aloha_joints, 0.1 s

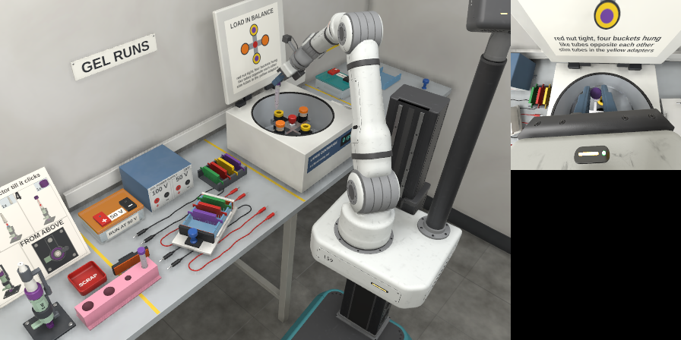R joints 130 28 97 49 34 102, -289 -561 300, 1 -63 -77, -100 -2 0, 20. Torso joints 537. Base. Camera 961 316 1117, -61 -48 -63, -62 78 0
[2.269, 0.491, 1.687, 0.856, 0.587, 1.783, 0.18, 0.537, 0.000, 0.000, 0.000]

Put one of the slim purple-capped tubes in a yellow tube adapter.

[2.284, 0.525, 1.670, 0.882, 0.578, 1.745, 0.16, 0.537, 0.000, 0.000, 0.000]
